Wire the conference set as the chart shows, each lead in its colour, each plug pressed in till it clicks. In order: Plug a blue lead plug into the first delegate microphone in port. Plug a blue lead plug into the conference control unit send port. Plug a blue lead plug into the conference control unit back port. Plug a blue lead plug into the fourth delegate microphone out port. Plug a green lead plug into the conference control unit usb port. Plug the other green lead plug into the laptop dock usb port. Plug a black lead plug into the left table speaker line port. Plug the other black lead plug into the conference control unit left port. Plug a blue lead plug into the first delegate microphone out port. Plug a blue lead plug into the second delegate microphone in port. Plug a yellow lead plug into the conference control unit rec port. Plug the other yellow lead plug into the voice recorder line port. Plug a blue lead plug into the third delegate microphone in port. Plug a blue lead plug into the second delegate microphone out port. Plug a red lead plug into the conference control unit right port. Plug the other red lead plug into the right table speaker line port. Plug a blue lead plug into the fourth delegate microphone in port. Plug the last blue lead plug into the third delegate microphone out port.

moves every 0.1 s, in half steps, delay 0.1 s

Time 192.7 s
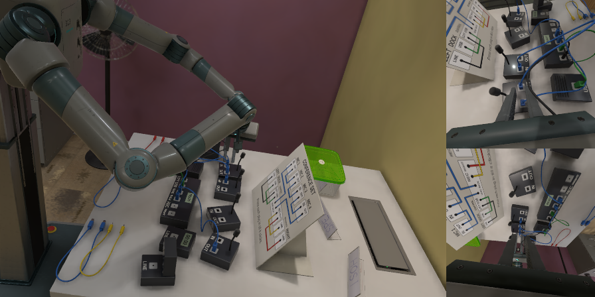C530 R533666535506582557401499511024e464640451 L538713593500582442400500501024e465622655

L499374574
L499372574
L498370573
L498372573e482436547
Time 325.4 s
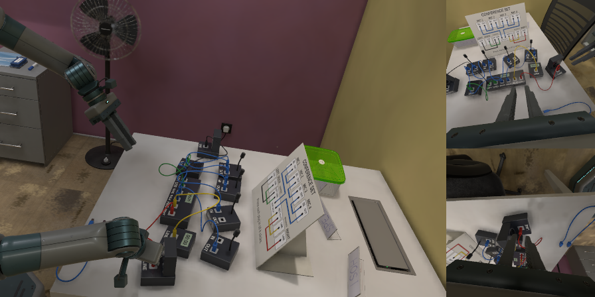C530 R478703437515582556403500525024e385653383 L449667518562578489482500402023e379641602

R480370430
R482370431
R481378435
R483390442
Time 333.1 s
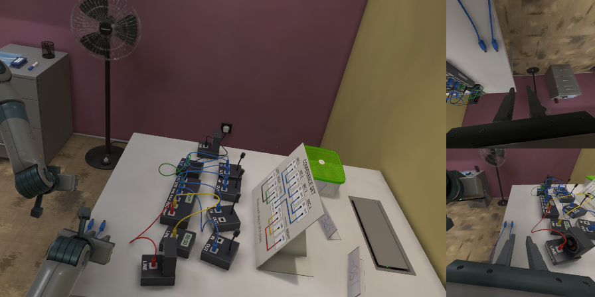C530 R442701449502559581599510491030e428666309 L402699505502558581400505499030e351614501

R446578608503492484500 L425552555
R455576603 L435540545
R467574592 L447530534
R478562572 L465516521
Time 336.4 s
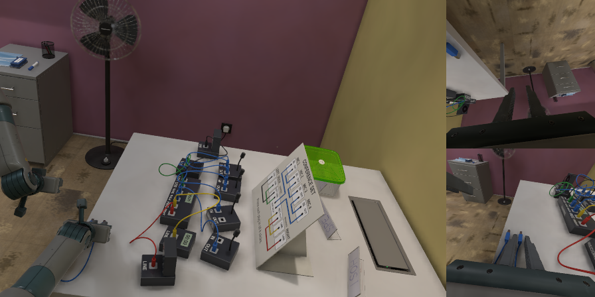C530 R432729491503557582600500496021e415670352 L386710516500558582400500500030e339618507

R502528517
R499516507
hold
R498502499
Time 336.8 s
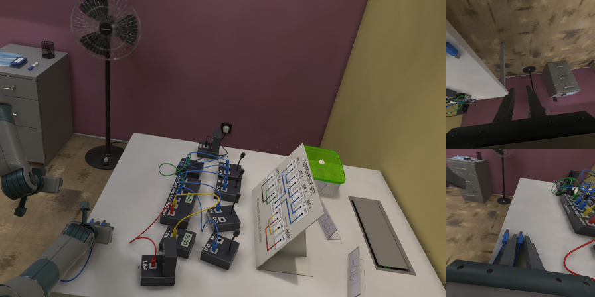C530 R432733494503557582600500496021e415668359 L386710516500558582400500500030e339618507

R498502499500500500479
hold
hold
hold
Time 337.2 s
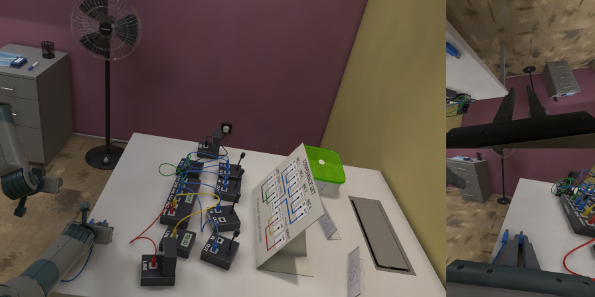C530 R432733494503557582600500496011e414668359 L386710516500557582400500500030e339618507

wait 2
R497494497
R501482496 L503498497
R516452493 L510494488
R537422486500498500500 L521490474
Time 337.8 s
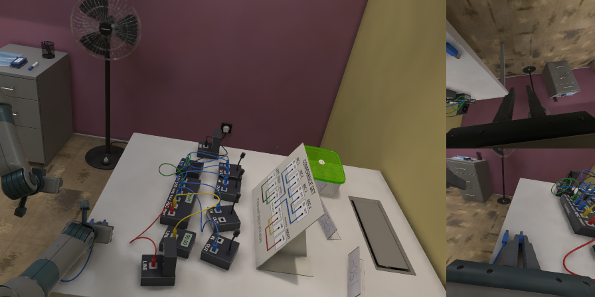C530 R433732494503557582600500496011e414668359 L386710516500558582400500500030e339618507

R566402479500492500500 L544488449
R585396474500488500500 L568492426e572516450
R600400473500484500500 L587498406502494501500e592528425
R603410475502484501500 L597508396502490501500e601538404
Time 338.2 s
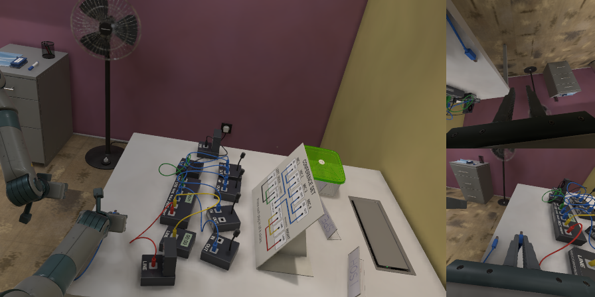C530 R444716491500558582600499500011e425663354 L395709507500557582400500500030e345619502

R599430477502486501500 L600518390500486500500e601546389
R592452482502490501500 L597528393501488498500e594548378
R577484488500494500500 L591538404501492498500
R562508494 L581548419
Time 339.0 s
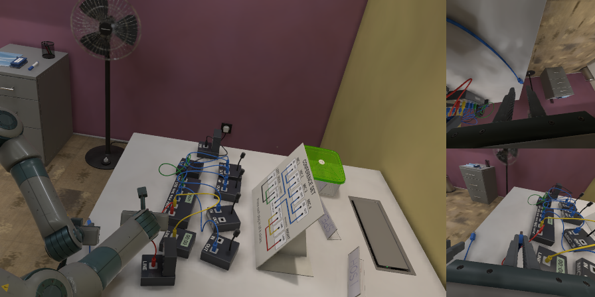C530 R470709487492557582600500509011e440649356 L423722478492556582400499491030e372634466

L501508498
hold
hold
hold
hold
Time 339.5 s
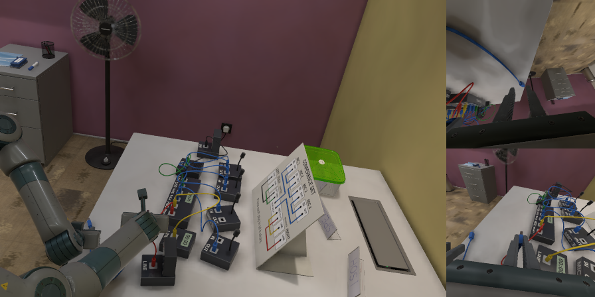C530 R470710487493557582600500509011e439650357 L424724478493557582400500492030e372636463

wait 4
R496496499 L497498503
hold
R496496499
R497496500
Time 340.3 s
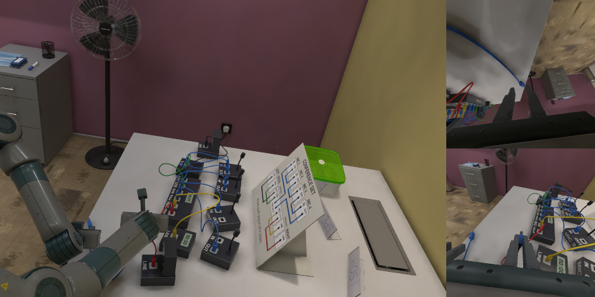C530 R470710487493557582600500509011e439650357 L423724478493557582400500492030e372636464

hold
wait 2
L497498507500500500495
L496498517500498500500
L491502539500492500500
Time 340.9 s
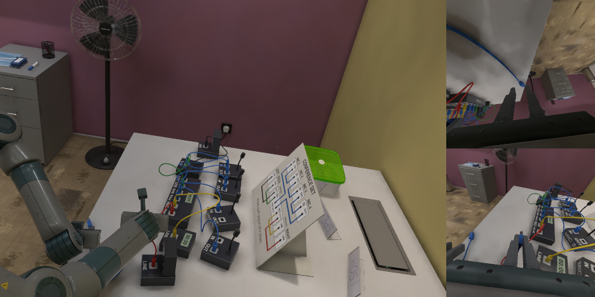C530 R470710487493557582600500509011e439650357 L423724478493557582400500492025e372636464

L490508556498484499500
L487522567498476499500
L485532565498472499500
L485540550500476500500
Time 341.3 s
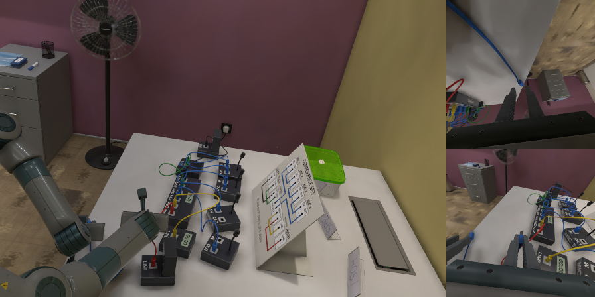C530 R470710487493557582600500509011e439650357 L422726487486557581401500483025e371637465

L489538535501484498500
L493528518
L497516507
L499506502
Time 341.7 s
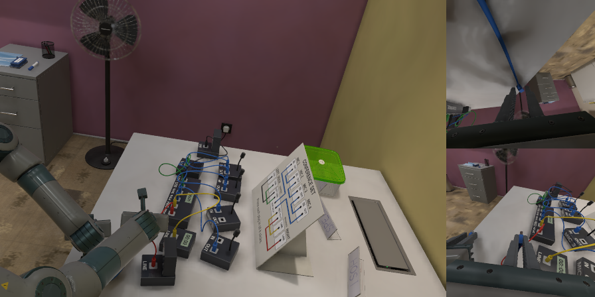C530 R470710487493557582600500509011e439650357 L421733495476557579404500471025e371641458

hold
hold
hold
L497502500500500500475
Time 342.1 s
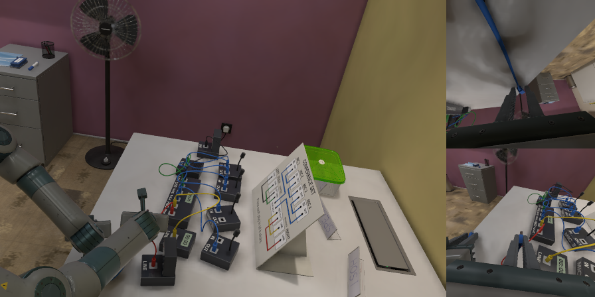C530 R470710487493557582600500509011e439650357 L421733495477557579404500472025e371642457

hold
hold
hold
hold
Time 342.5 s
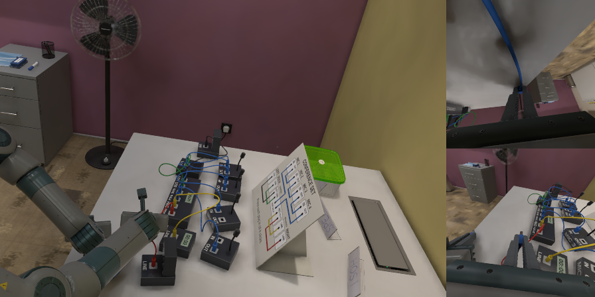C530 R470710487493557582600500509011e439650357 L421733495476557579404500471011e371642457

L497502500498502499500
hold
hold
hold
R497490497
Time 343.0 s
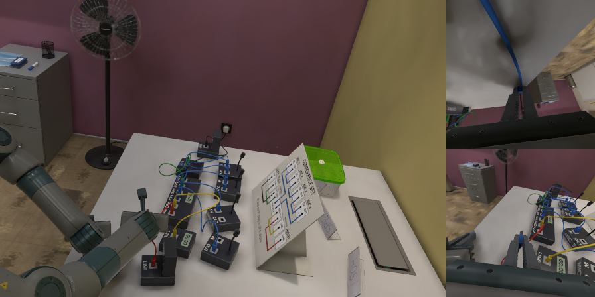C530 R470710487493557582600500509011e439650357 L421733495477557579404500472011e371642457

R498476499
R501442498
R504406498
R511370493
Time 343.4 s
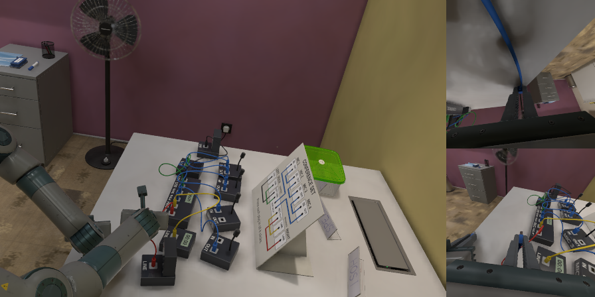C530 R470706487493557582600500508011e441648356 L421733495477557579404500472011e371642457

R515348491500498500500 L497500500
R520338485 L496488502
R524338481498502506500 L493468502
R523354475494514523500 L489428504e497452567
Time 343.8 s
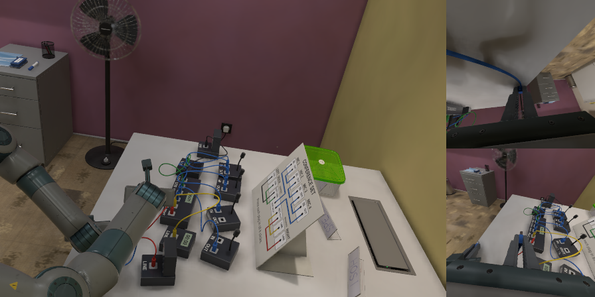C530 R473682486493557582600500508011e451639350 L421733495477557579404500472011e371642458

R521374474490528544500 L481390505498498499500e494428593
R517406473486538558500 L475364505497498495500
R513434474483544566500 L471352507493496489500
R510456478480548569500 L474350507486494479500e461398615
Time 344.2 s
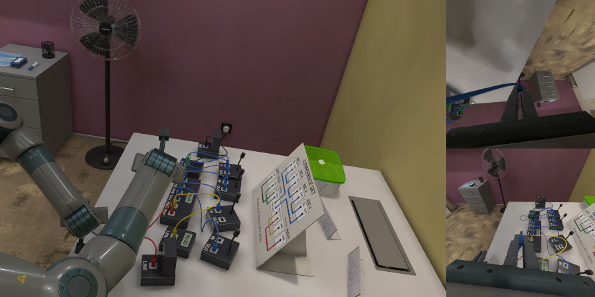C530 R477659481492560580598521494011e458628346 L418717495479558578404502473011e369631474

R508470478480552569500 L478350508480492468500e459366614
R509480476479554568500 L478354505473490457500e443356614
R506486477479556568500 L480358502465486451500e418372611
R505496475476556568500 L483366499456482443500e389404605
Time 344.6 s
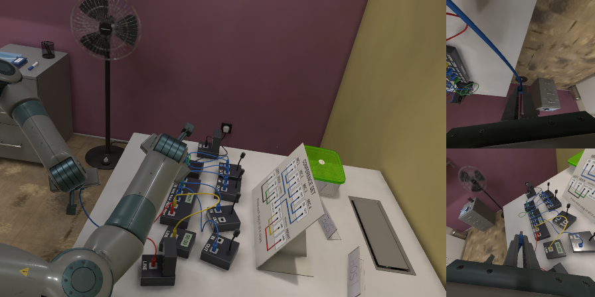C530 R480653477489565575574556462011e460624347 L415691497489570571406516469011e360609496

R503500477476558568500 L490372497448478440500
R503506477475560565500 L494380495441476439500
R503512477475560565500 L501388493436474440500
R503518477475562562500 L508402491430470443500
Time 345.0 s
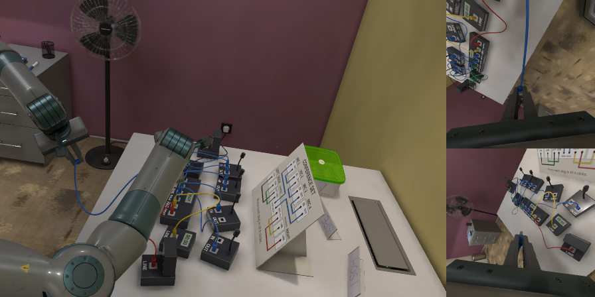C530 R481653473486570570527570434011e461622347 L413669496510588547421536451011e338595513

R503522477474562561500 L513414487426470448500
R502526478476558555500 L517434488429472455500
R501524480479550548500 L519448490437478464500
R500518484486536533500 L515468494455484476500
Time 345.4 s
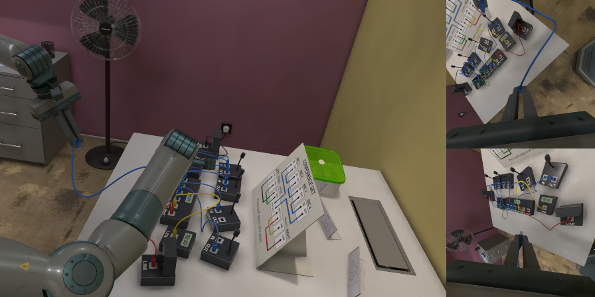C530 R481657469484575564475560424011e460622348 L415654494534593512443531424011e314594522

R502510488490522518500 L509480495473490486500
R501504493495510509500 L504492495488496493500
hold
L500496497
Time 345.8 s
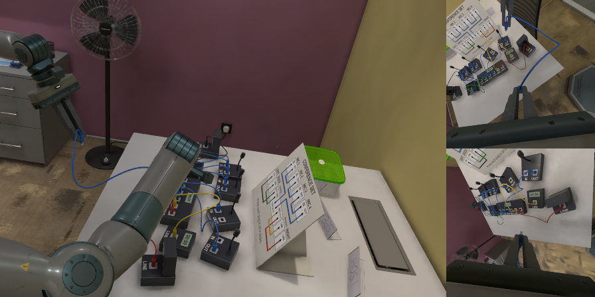C530 R482660468483577561453548426011e460623349 L417650494544590495452519414011e306596523

hold
hold
L500498497
R498498496
R499498494 L501500496
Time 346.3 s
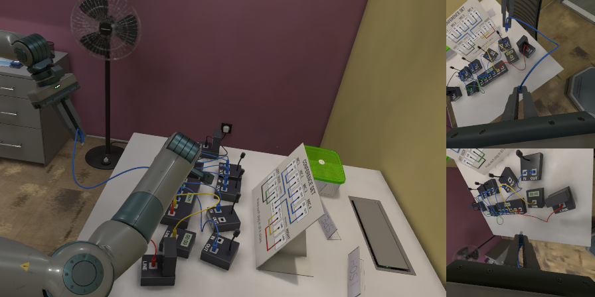C530 R482660468483577561453548426011e460623349 L417650494544589495452519414011e306596523

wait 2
R500498497
L498498496
R498498499
hold
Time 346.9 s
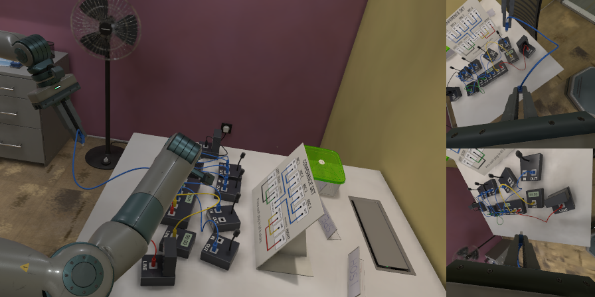C530 R482660467483577561453548426011e460623348 L417650494544589495452519414011e306596523

B502503498
B504509494
L500498500 B507515490
B510521486
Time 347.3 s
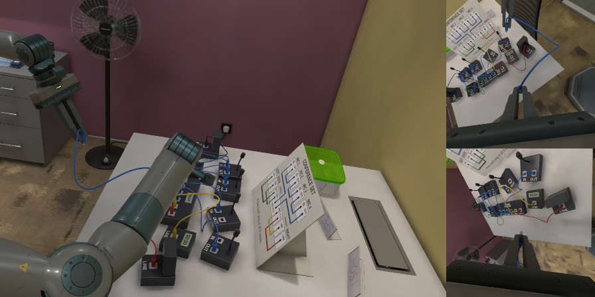C530 R483660467483577562452548427011e460623349 L418650494544590495451519415011e307596524

B513527482
B516533477
B519538473
B522542470
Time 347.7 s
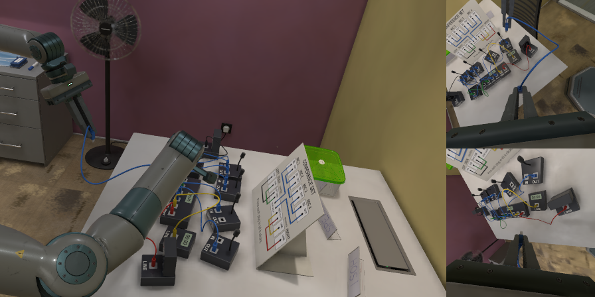C530 R486660471487577563448548430011e457623354 L424650502544590492446519418011e314596536

B524547467
B526551465
B528555462
B530558459
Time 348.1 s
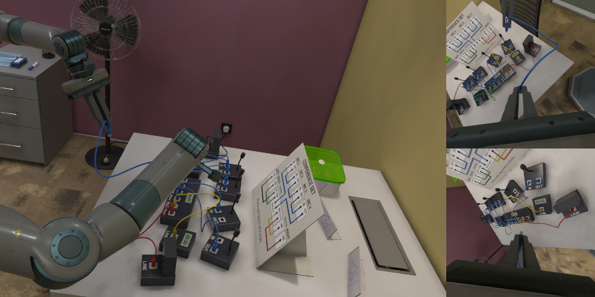C530 R493660476493577564441548435011e452623362 L434650513543590488438519424011e328596558

B531561457
B532562456
B533564455
B534565454
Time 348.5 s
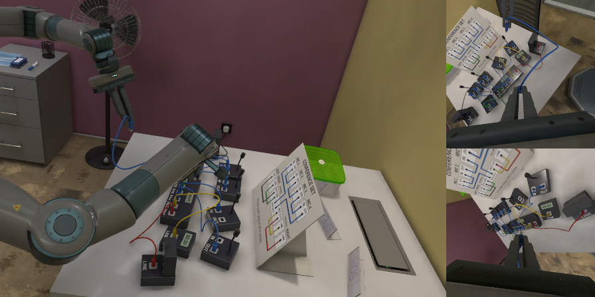C530 R502660482502577564433548444011e447623373 L448650526541589482429519432011e348596583

B535566454
B535566454
B534565454
B533563455
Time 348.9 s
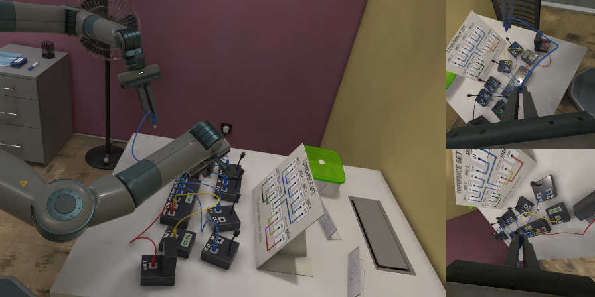C530 R513660487510577563426548453011e443623386 L466650538538590477420519443011e374596608

B532561457
B530559458
B528556460
B527553463
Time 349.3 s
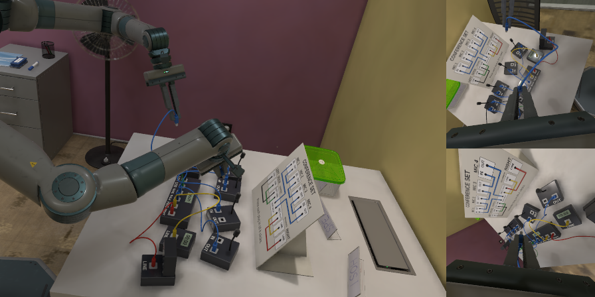C530 R524660489518577561420548463011e441623399 L483650546535590472413519454011e402596627

B525549466
B523545469
B520540472
B517535476
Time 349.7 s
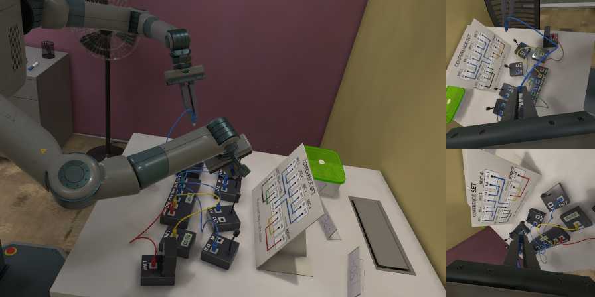C530 R532660490524577559417548471011e441623409 L497650551532589469409519462011e426596641

B514529480
B512523483
B509517487
B505512492
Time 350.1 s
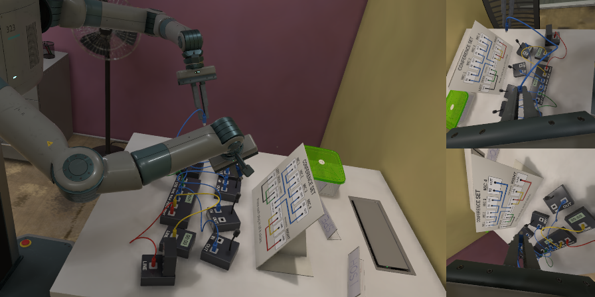C530 R537660490528577557416548476011e441623415 L506650553530589467407519468011e441596647

hold
hold
hold
hold
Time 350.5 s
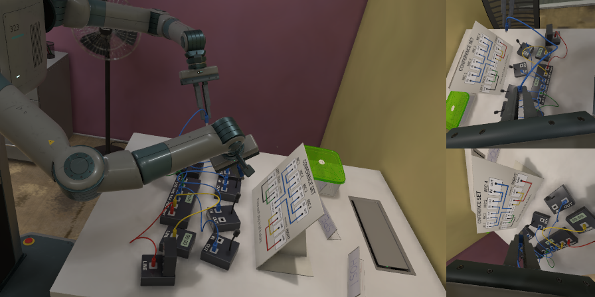C530 R537660491528577557415548477011e442623416 L507650553530589466407519469011e444596649

hold
hold
hold
hold
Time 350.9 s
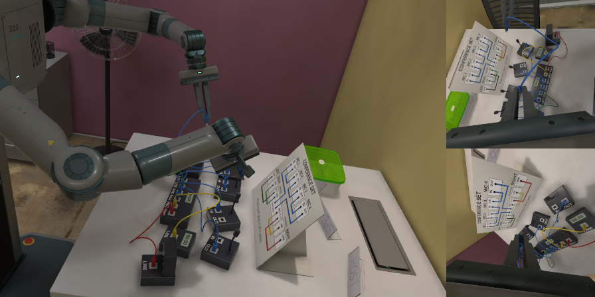C530 R538660490528577557415548477011e442623417 L507650553529590467407519469011e444596649

hold
hold
hold
hold
R496500499500504503500 L500496497496498502500
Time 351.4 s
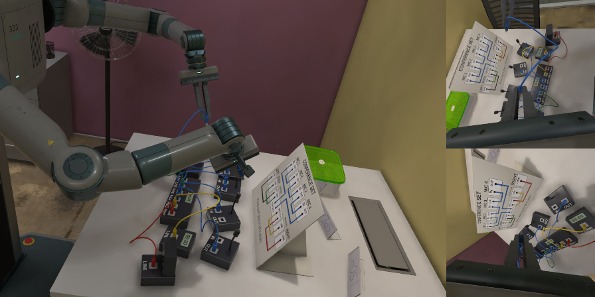C530 R537660490528577557415548477011e442623417 L507650553530590467407519469011e444596649

R495504496504510508500 L499494494489496504500
R491516492506524521500 L506494487477494509500
R487532487511538534500 L512500479467490515500
R484554485512552549500 L524518468467490515500
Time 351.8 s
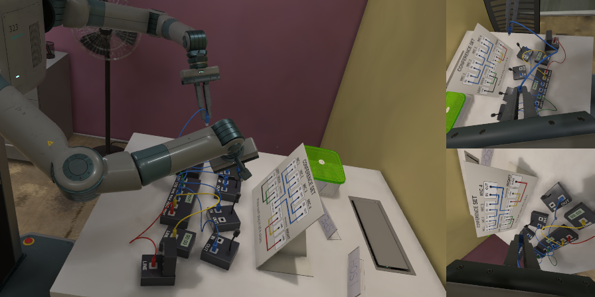C530 R537662490527578557410542486011e441623417 L508649552527587460407512465011e443597650

R481574482513560554500 L534542458473492511500
R478600480511562553500 L546578447482496506500
R478620480509556546500 L554606440
R480640484506538531500 L554622440
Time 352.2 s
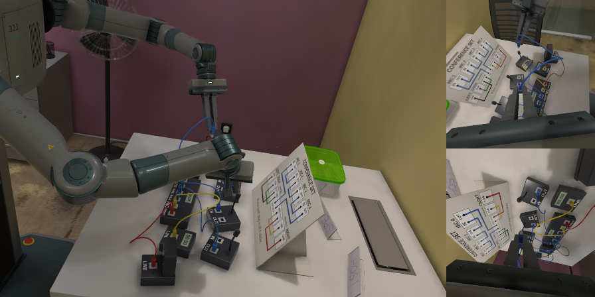C530 R534676487522581554403511522011e440627418 L514659544522582448408500460011e444605646

R483648486505520517500 L547620448501498498500e531560424
R486646491501508506500 L535596464e524544439
R489634494 L522566476
R493608499 L510536488
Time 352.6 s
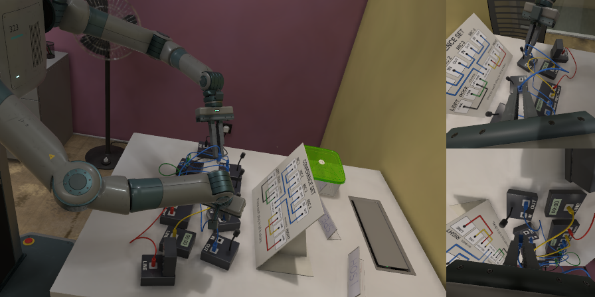C530 R532702484519582554406499535011e437637423 L523678536522582447409499460011e449615634

R494580498 L502518494
R496548499 L500508497
R497522497
L498500499
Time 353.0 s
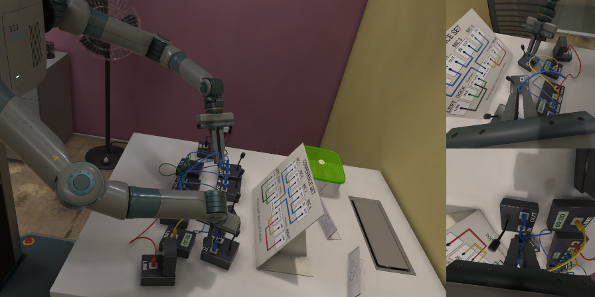C530 R531716484520582553406500535011e436641429 L524682535523582448409500459011e450618632

hold
R497498500
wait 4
R498502499503502500500
R497506497504502498500
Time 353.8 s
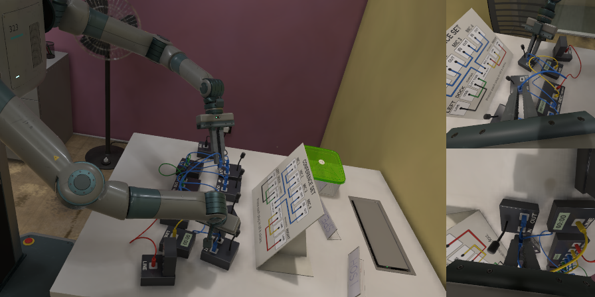C530 R531717484520582553406500535011e436642430 L524683535523582448409500459011e450618631

R496510499
R496510499
R496510499
R497510500
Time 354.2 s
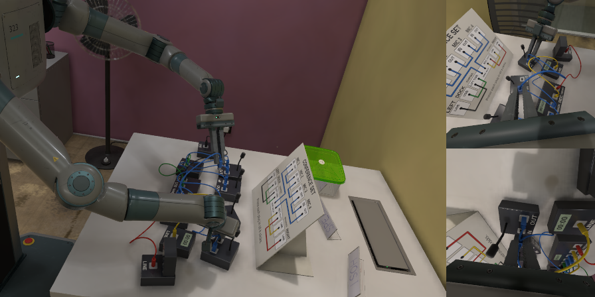C530 R531719484521581554407500536011e435643430 L524683535523582448409500459011e450618631

R498510499
R498510499
hold
R497504497500500500500
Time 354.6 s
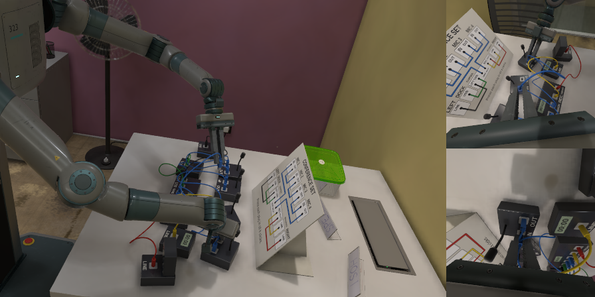C530 R531721484521581554407500536011e436643432 L524682535523582448409500459011e450618631

hold
hold
hold
R497506500
R497510500
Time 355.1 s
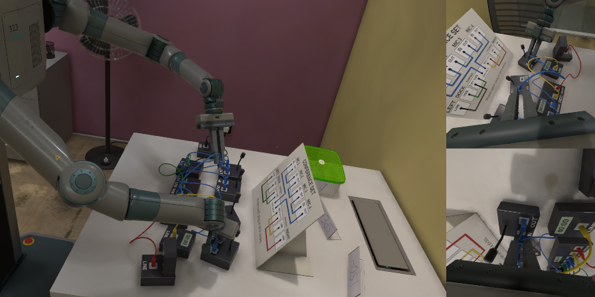C530 R531721484520581555406500535011e436643432 L524683535523582448409500459011e450618631

R497516500
R497516500
R497520500
R498522499
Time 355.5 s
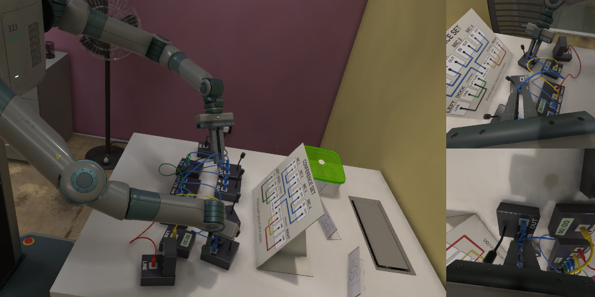C530 R531722484520581555406500535011e436643434 L524682535523582448409500459011e450618631

hold
R497514500
hold
hold
R497506500
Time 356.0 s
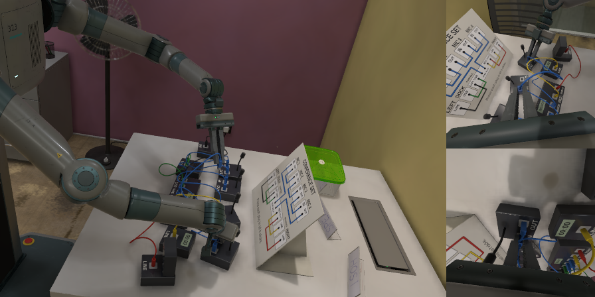C530 R531723484520581555406500535011e437642435 L524682535523582448409500459011e450618631

R497500500498500499515
R497498500498500499513
hold
R496494499500502500500
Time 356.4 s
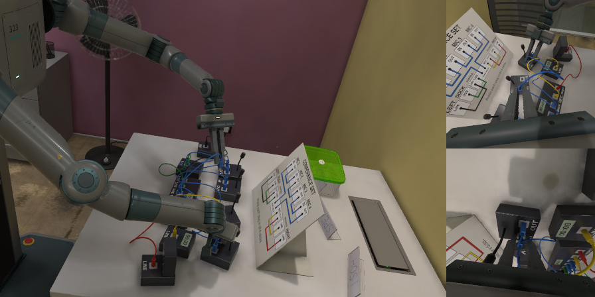C530 R531724485520581554406500535024e437643434 L524683535523582448409500459011e450618631

R494492498
R494486492
R493474487
R487448471
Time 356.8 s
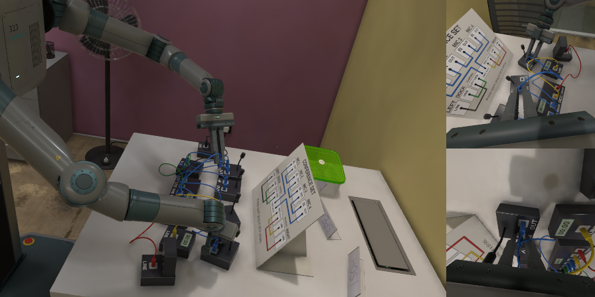C530 R531722484521582554407500536024e436643433 L524682535523582448409500459011e450618632

R481420454
R474394437
R472380430
R470372429
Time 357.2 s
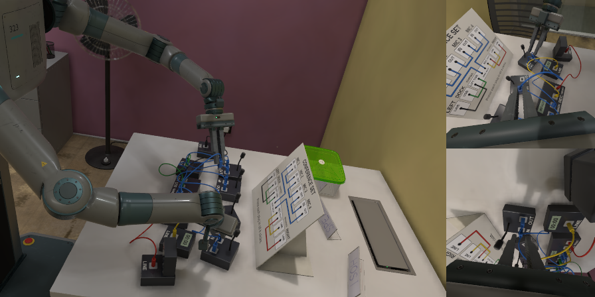C530 R528708476521582554407500536024e432641421 L524683535523582448409500459011e450618632

R470370429e479462424
R469370431502498501500
R470372432
R473378434
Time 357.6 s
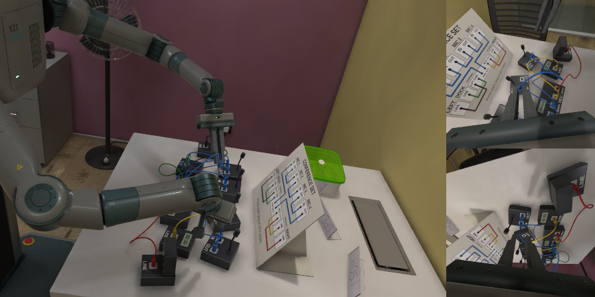C530 R523686463521582554407500536024e427635404 L524683535523582448409500459011e450618631

R477390443
R483418458 L497498500
R487448474
R493476489
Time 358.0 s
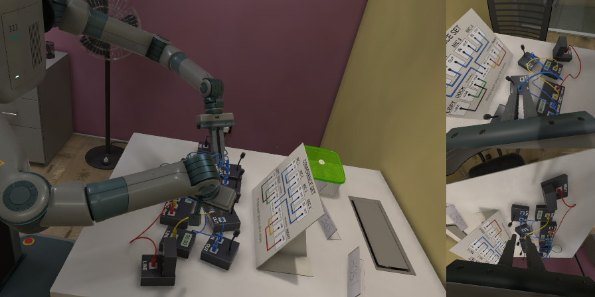C530 R519669454521581554407500536024e424627394 L524682535523582448409500459011e450618631

hold
hold
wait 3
R497498500 L499498494
L504498485
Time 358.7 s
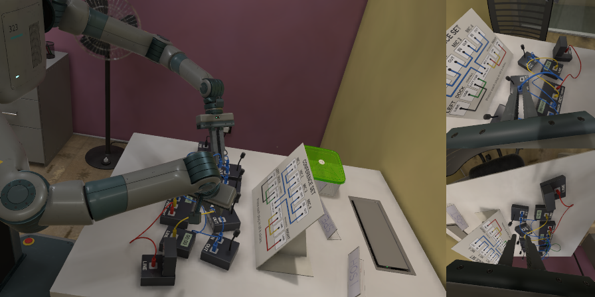C530 R519667453521581554407500536024e424626393 L524683535523582448409500459011e450618631

L513498462
L522500441
L531504417501504498500
L537514407501508498500
